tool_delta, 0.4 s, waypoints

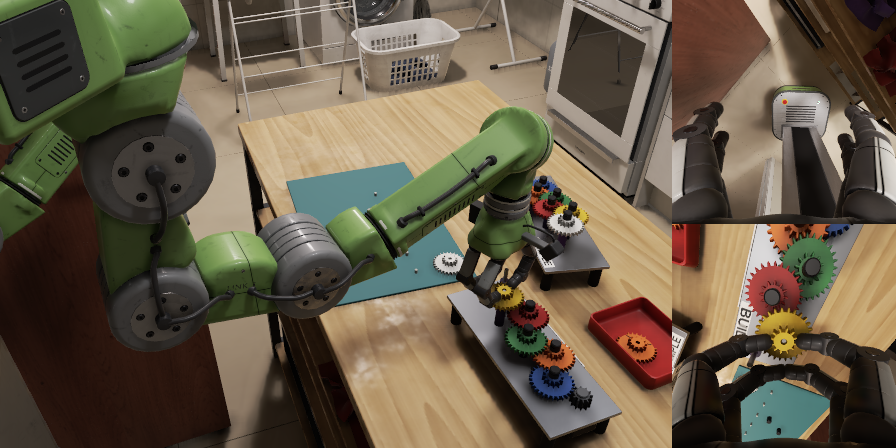R 208 654 686, 0 100 -1, -75 0 -67, 21, tips 19 -18 130, 18 19 130, -18 6 130, -18 -5 130. L -365 656 902, 0 100 0, 90 0 -44, 126, tips 18 74 147, 18 -74 147, -18 -74 147, -18 74 147. Base. Camera 762, -2 61 79, 100 4 0

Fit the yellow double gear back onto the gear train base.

R500500510501500500486t500508496i500487494m500488493r500511493 L500500500500500500500 B500500500
